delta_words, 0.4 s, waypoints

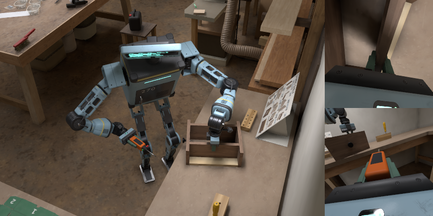R -231 1523 1328, 72 -3 -70, -70 2 -72, 42. L 223 1437 1203, 0 100 0, -10 0 -100, 18. Base. Camera 2312, -3 68 73, 100 5 0

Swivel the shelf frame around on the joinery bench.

R up 1 tipaway 0 close 10 L left 19 up 2 away 3 tipnear 1 cw 19 close 18
